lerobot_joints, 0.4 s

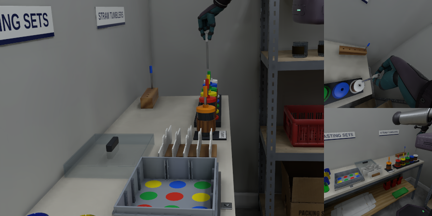R joints -13 90 -84 114 128 71 -72, 439 -318 275, 0 0 -100, 81 -59 0, 1, tips 16 36 124, 16 58 125, 7 44 65, -10 42 58, -22 41 53. Torso joints 899. Base. Camera 373 1251 385, 16 -95 -25, -99 -16 -5
{"j1.pos": -13.1, "j2.pos": 89.9, "j3.pos": -84.2, "j4.pos": 113.7, "j5.pos": 127.7, "j6.pos": 70.5, "j7.pos": -72.3, "grip.pos": 1, "thumb_x.pos": 15.8, "thumb_y.pos": 35.5, "thumb_z.pos": 124.4, "index_x.pos": 16.0, "index_y.pos": 58.2, "index_z.pos": 125.0, "middle_x.pos": 6.7, "middle_y.pos": 44.2, "middle_z.pos": 65.3, "ring_x.pos": -10.3, "ring_y.pos": 42.0, "ring_z.pos": 57.9, "little_x.pos": -21.7, "little_y.pos": 41.4, "little_z.pos": 52.7, "t1.pos": 898.6, "forward.pos": 0.0, "left.pos": 0.0, "turn_left.pos": 0.0}

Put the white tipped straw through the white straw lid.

{"j1.pos": -12.2, "j2.pos": 90.4, "j3.pos": -83.2, "j4.pos": 114.4, "j5.pos": 128.8, "j6.pos": 71.1, "j7.pos": -74.2, "grip.pos": 0, "thumb_x.pos": 17.0, "thumb_y.pos": 41.6, "thumb_z.pos": 122.8, "index_x.pos": 16.8, "index_y.pos": 52.7, "index_z.pos": 123.3, "middle_x.pos": 6.6, "middle_y.pos": 44.2, "middle_z.pos": 65.1, "ring_x.pos": -10.4, "ring_y.pos": 42.2, "ring_z.pos": 57.6, "little_x.pos": -21.3, "little_y.pos": 41.4, "little_z.pos": 52.7, "t1.pos": 897.0, "forward.pos": 0.0, "left.pos": 0.1, "turn_left.pos": 0.0}
